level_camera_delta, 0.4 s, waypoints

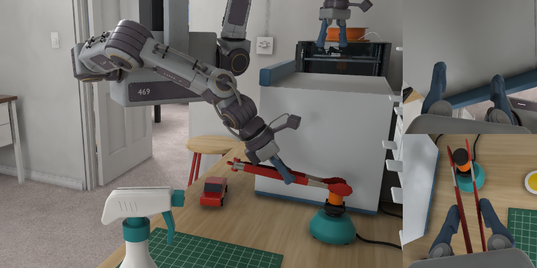R 194 303 777, 62 78 -3, -5 0 -100, 29. L 368 23 1071, 0 100 0, -89 0 -45, 72. Base. Camera 451, 0 26 96, 100 -1 0

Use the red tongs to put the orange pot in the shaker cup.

R500510500500499500491 L500500500 B500500500
